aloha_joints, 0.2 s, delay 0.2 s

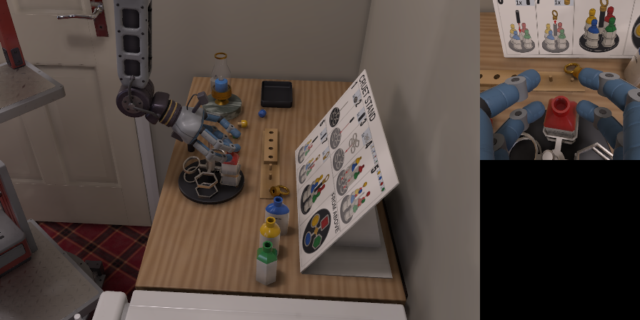R joints -53 62 125 10 -64 91, 536 458 129, 62 57 -54, 68 -73 0, 36, tips 18 -26 146, 18 26 147, -18 25 147, -18 -24 147. Torso joints 595. Base. Camera 1194 -200 827, -54 56 -62, 72 69 0
[-0.933, 1.075, 2.174, 0.175, -1.109, 1.593, 0.28, 0.018, -0.026, 0.146, 0.018, 0.026, 0.147, -0.018, 0.025, 0.147, -0.018, -0.024, 0.147, 0.595, 0.000, 0.000, 0.000]

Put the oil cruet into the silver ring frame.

[-0.894, 0.946, 2.232, 0.166, -1.051, 1.583, 0.29, 0.018, -0.026, 0.147, 0.018, 0.026, 0.147, -0.018, 0.026, 0.146, -0.018, -0.026, 0.146, 0.595, 0.000, 0.000, 0.000]
